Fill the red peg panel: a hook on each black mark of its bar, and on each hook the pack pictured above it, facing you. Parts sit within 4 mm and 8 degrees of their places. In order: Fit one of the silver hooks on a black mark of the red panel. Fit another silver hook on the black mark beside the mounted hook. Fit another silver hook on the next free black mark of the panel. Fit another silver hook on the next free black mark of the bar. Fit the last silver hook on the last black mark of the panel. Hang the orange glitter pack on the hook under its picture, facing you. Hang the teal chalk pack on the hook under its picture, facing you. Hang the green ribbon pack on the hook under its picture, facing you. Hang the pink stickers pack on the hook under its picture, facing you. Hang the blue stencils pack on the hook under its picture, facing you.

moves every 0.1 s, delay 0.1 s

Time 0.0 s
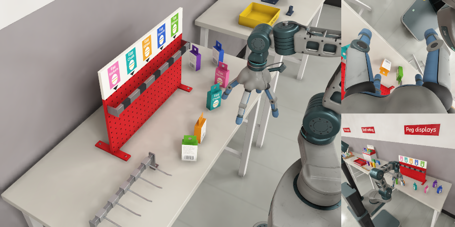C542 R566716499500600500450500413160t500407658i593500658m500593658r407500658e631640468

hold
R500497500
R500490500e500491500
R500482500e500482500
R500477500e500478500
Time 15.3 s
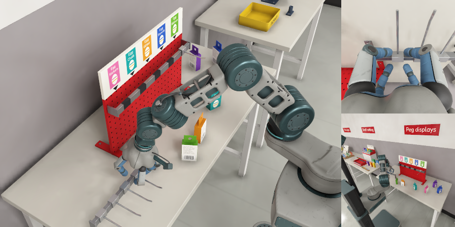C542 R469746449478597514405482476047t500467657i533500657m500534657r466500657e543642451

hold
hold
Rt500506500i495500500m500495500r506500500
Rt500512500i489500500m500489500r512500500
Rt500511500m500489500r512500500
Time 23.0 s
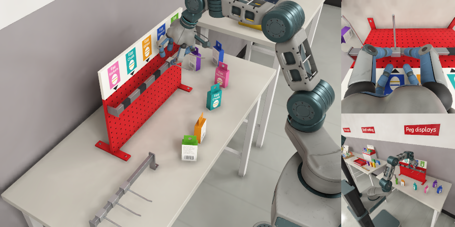C542 R499699549467592520407472474048t500466657i534500658m500533658r467500657e579633493

R489512450499500498500
R490512450499500498500
R489512448
R489512448499500498500
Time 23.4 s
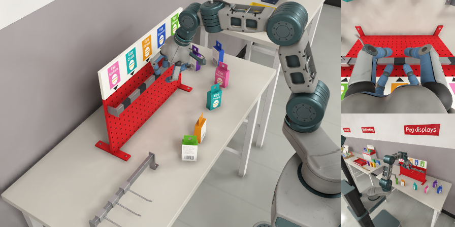C542 R495704527469593519407474475048t500466657i534500658m500533657r467500657e579630483

R490512449e495499486
R489513450499500498500
R489513451
R485515450498499498500
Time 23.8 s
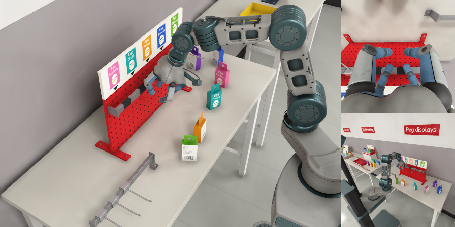C542 R490709505471594518406476475048t500466657i534500658m500533657r467500657e576629476

R484516450
R483517453499500499500
R481518454499500499500
R480520454499500498500
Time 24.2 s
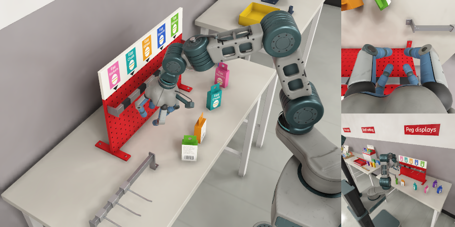C542 R484716484473595517406477475047t500466657i534500658m500533657r467500657e569630469

R479520455
R479520455499500499500
R479520455499500499500
R479520456499500499500
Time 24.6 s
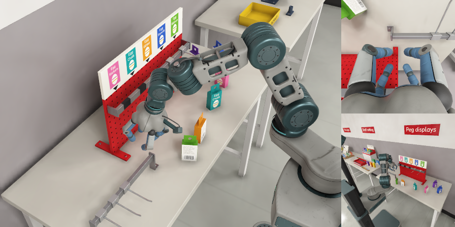C542 R475724464475596516405479475048t500466657i534500658m500533657r467500657e556634460

R479520456499499499500
R480519458499499499500
R482517461499500499500
R487513471
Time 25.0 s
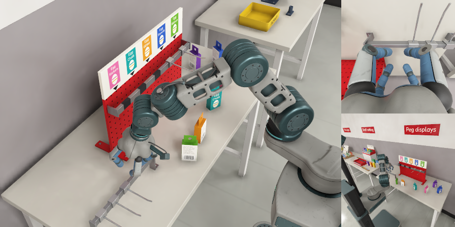C542 R466733445477596514405481475048t500466657i534500658m500533657r467500657e544640449

R492508482
R496504492
R498502496
hold
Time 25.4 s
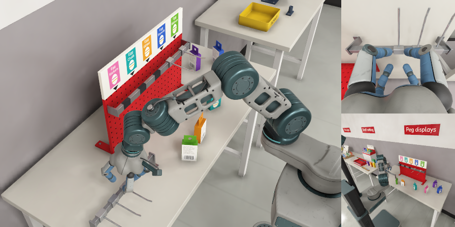C542 R462737436478597514405482476048t500466657i534500658m500533657r467500657e539643443

R500500499
hold
hold
hold
R500511501e499507502
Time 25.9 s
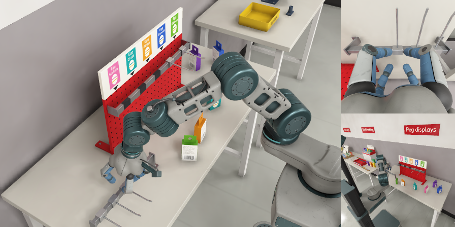C542 R461737436478596514405481476048t500466657i534500658m500533657r467500657e538644443

R500523501
R500526501
R500521499
R501512500
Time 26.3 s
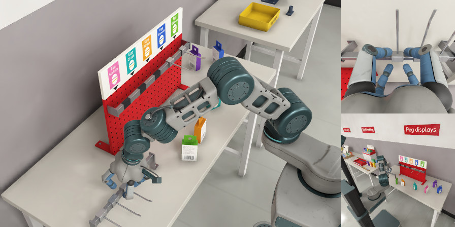C542 R461746436478597514405482476048t500466657i534500658m500533657r467500657e537647443

R500504501499500500500
hold
Rt500505500i494500500m500494500r505500500
Rt500512500i488500500m500488500r511500500
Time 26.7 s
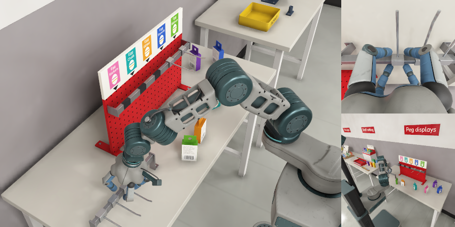C542 R461748436478597513405482476047t500467657i533500658m500533657r467500657e535649443

Rt500512500i488500500r511500500
Rt500503499i494500498m500495498r505500498
Rt500508495i485500492m500486492r514500493
R500500500t500516491i474500485m500474485r526500486
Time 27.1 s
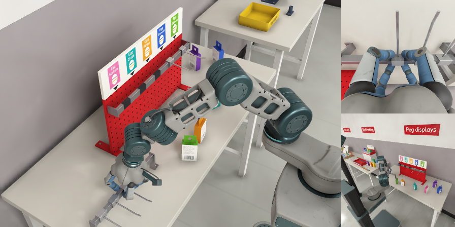C542 R461748436478597513405482476031t500475657i525500658m500525657r475500657e536648443

R500497500t500514493i477500488m500477488r522500488
R501488500t500512494i479500489m500479489r520500489
R501478501t500514493i476500487m500477487r523500487
R503470504t500513494i478500488m500479489r521500489
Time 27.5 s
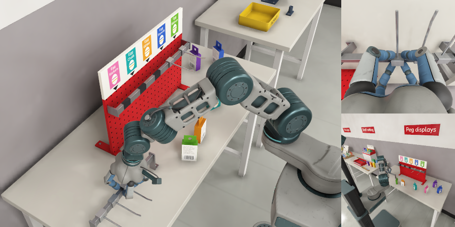C542 R461745436478597513405482476026t500477656i523500656m500522656r477500656e536648443

R505468511t500512494i479500489m500481490r519500490
R512470525501500500500t500514493i476500487m500478488r522500488
R519473538501500501500t500516492i473500484m500475486r525500486
R522474544501500501500t500518491i470500482m500472484r528500484
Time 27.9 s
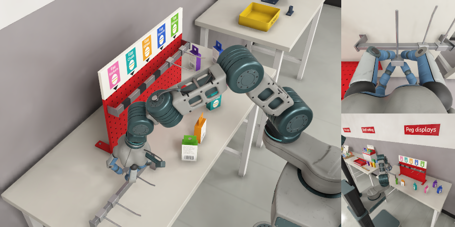C542 R465732443477596514405481475026t500477656i523500656m500522656r478500656e542641447

R522475544501500501500
R521475543
R521475544501500501500
R522475545
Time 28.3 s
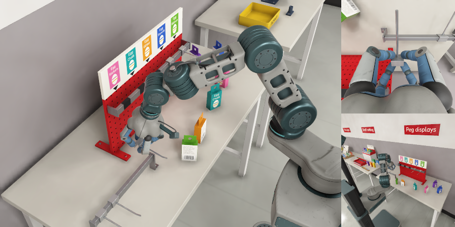C542 R474721462475596515405479475025t500477656i523500656m500522656r478500655e555634458

R522475544501500501500
R521475543
R521475543501500501500
R520476545
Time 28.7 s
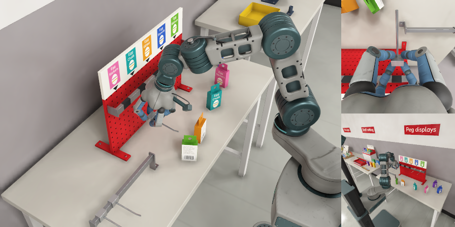C542 R484710481473595516406478475025t500477656i523500656m500522656r478500655e568629467

R519478546501501501500
R513481549
R508485551501500501500e507504518
R501490553501500501500
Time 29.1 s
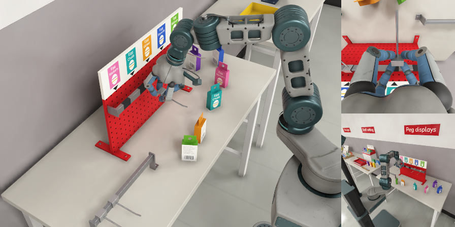C542 R490701502472594517406477475025t500477656i523500656m500522656r478500655e577627473

R496495554501500501500
R492498551501500501500
R491500547501500502500
R494500535
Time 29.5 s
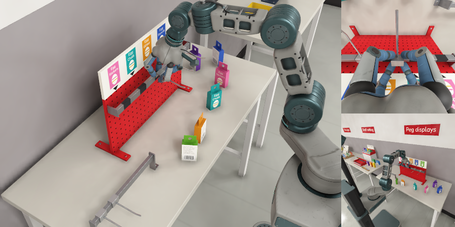C542 R488699524471594518406476474025t500477656i523500656m500522656r478500655e574631482

R496500522
R497499510i470499481m501472484r527499484
R498499505
hold
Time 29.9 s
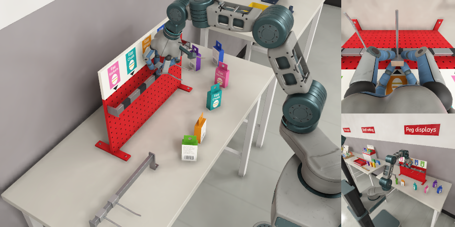C542 R487699533470594518407475474025t500477656i523500656m500522656r478500655e570634487

hold
R500500500
hold
Ri470499481m501473484r527499484
Ri470499481m501473484r527499484
Ri470499481m501473484r527499484
Ri470499481m501473484r527499484
Ri470499481m501473484r527498484
R499505499i470498481m501473484r527498484
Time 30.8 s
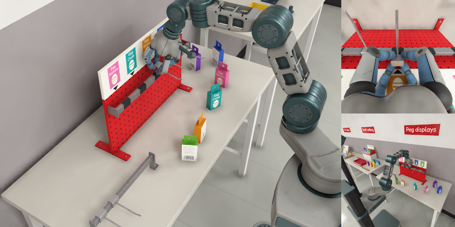C542 R487700533470594518407475474025t500477656i523500656m500522656r478500655e570634487

R498509499499500499500i470498481m501473484r527498484
R497509499i470498481m501473484r527498484
R498506500500500499500i470498481m501473484r527498484
R498503501500500499500i470498481m501473484r527498484
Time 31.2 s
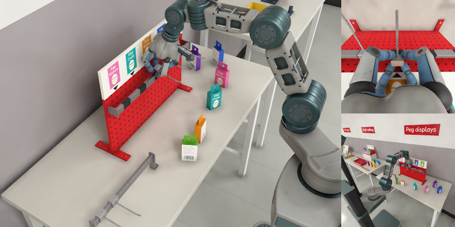C542 R486703533471594517406475475025t500477656i523500656m500522656r478500655e569635488

R498503501499500498500t500516493i473498484m501476487r524498487
R498506501498500496500t500511495i479498488m502482491r518498491
R498509501497500495500i479498488m502482491r518498491
R499511501i478498488m502482491r518498491
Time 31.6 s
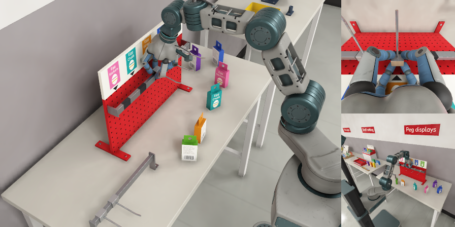C542 R485705533475595516405479475026t500477656i523500656m500522656r478500656e566636489

R499512501499500499500t500513494m500479489r521500489
R499513500t500515492i475500486m500475486r524500486
Rt500517491i472500483m500472483r528500483
Rt500517491i471500482m500471482r529500482
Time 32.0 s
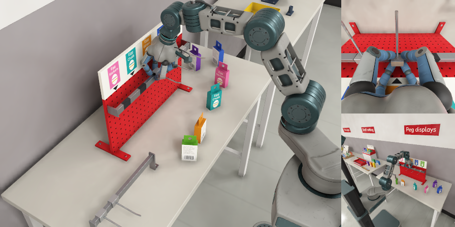C542 R485707534474595515406479475025t500478655i522500656m500522656r477500656e564637489

hold
Rt500514493i475500486m500474485r526500485
Rt500510495i481500490m500480489r520500489
Rt500507497i487500494m500486493r514500493
R500508500501500501500t500502499i495500498m500495498r505500498
R501507500503500504500t500499500i501500500m500501500r499500500
R501505500503500505500t500497500i503500500m500503500r497500500
R501502500503500505500t500496500i505500500m500504499r496500499
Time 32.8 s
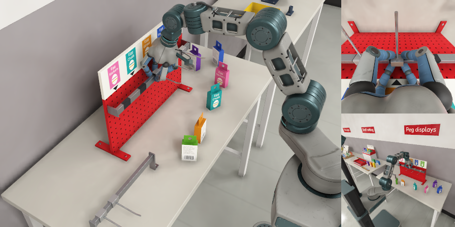C542 R485708533471594518406476474029t500476655i523500656m500524657r475500657e567636488

R500498500502500503500t500492501i508500501m500508500r493500500
R501492500t500491502i507500501m500507501r493500500
R501486499t500494502i505500501r495500501
R502481498t500498501i503500501r498500501
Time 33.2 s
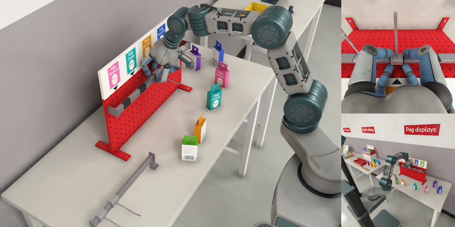C542 R485707533467592520407473474043t500468656i530500656m500531656r468500657e570634487

R503480494
R503483487m500501500
R498494471
R493506457499500499500
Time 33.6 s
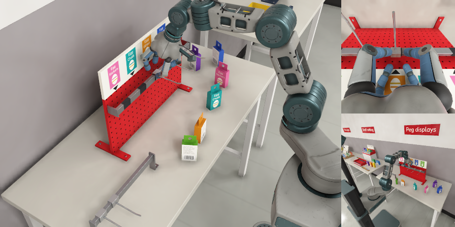C542 R486699531467592520408472474047t500466657i533500657m500533657r466500658e572632485

R490512449499500498500
R491513448499500498500
R491513448499500498500e494500484
R491513448499500498500
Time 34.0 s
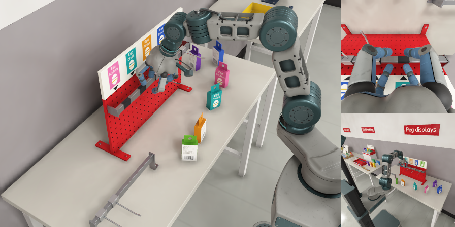C542 R483703511468593519407474474048t500466657i533500657m500533657r466500658e571630477

R491514448499500498500
R490514447
R489515449499500498500
R488516450
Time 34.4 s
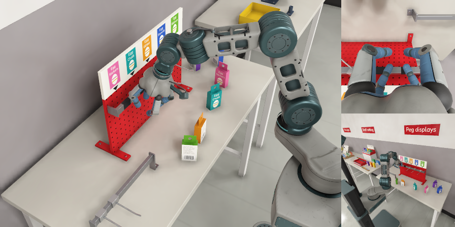C542 R479709488471594518406476475048t500466657i533500657m500533657r466500658e567630469

R485518451499500498500
R484519451499500498500
R482520453
R480521454498499499500
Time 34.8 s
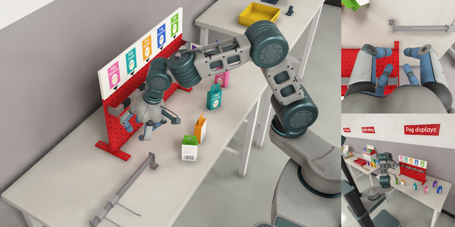C542 R473716467474595517406478475048t500466657i533500657m500533657r466500658e558633460

R479521455
R479522455499500499500
R479522455499500499500
R480522455499500499500
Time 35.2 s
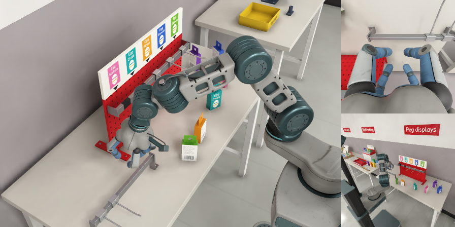C542 R464726447475596515405479475048t500466657i533500657m500533657r466500658e546638449

R480521458499500499500e475522474
R482520461499500499500
R487515472
R492509482
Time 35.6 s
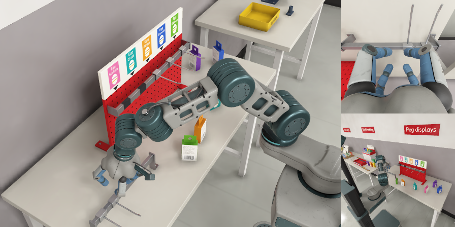C542 R456735428478596514405482476048t500466657i533500657m500533657r466500658e535647438

R496504491
R498502496
hold
hold
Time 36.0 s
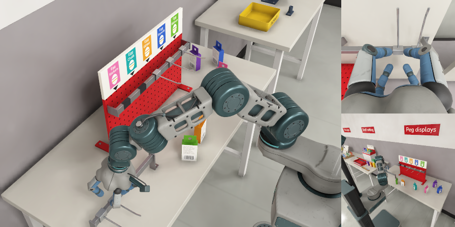C542 R454738423478596514405481476048t500466657i533500657m500533657r466500658e532650434

R500499500
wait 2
R500500500
R500500500500500499500
hold
